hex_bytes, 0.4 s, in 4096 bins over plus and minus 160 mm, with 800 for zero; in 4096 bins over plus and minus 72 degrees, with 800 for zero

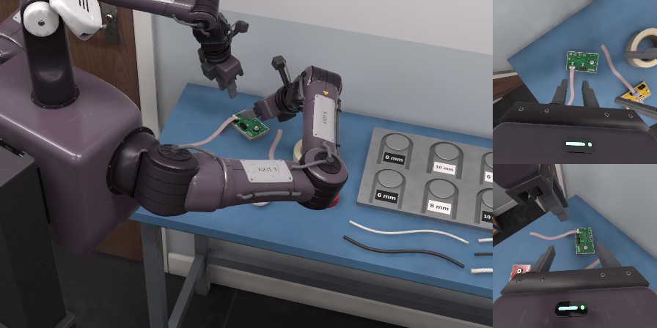R 63 1268 1533, -47 67 57, 77 0 63, 80. L -16 1262 1596, 20 97 16, 63 0 -77, 28. Base. Camera 1398, 2 69 72, 100 -2 0

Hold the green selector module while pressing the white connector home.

done
